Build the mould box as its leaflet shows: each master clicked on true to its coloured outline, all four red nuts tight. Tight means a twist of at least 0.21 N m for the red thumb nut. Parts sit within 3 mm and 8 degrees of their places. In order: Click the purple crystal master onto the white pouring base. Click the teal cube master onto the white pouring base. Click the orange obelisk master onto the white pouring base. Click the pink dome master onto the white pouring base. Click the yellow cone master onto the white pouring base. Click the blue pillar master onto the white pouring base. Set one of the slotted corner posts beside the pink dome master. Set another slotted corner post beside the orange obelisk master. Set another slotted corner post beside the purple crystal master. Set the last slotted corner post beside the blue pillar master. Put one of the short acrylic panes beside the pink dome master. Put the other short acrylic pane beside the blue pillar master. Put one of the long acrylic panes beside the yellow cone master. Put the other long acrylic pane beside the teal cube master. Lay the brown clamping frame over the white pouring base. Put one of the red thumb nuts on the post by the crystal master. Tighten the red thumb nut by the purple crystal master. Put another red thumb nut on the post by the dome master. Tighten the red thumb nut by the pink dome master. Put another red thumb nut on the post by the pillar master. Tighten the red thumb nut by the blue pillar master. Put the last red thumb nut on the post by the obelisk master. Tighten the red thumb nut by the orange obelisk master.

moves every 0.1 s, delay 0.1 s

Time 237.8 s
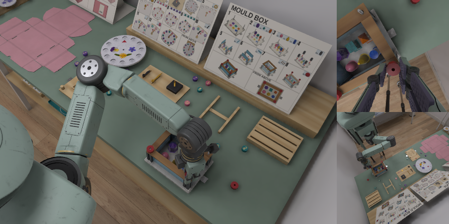C554 R514720349500600500537500407025e442662404

R500506500
R500507500
R500507500
R500506500
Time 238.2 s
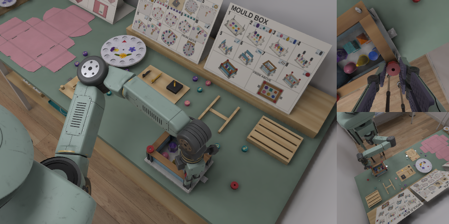C554 R514723349500600500537500407025e442663404

R500504500
R500502500501500500500
hold
hold
R500502501501521500500
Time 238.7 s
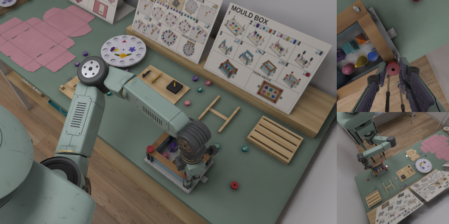C554 R514724349500600499537499407025e442663404

R500502501501542500500
R500502500501551500500
R500502500501552500500
R500502500501552500500e506521504
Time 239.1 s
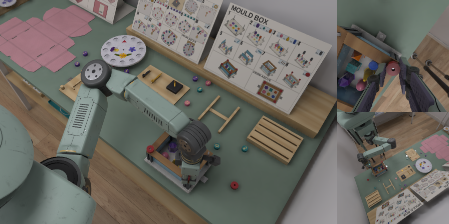C554 R514724349500600500480500402025e444668406

R500502500500552500500
R499502501500552500500
R499502501500553500500
R499502501501553500500e499499500
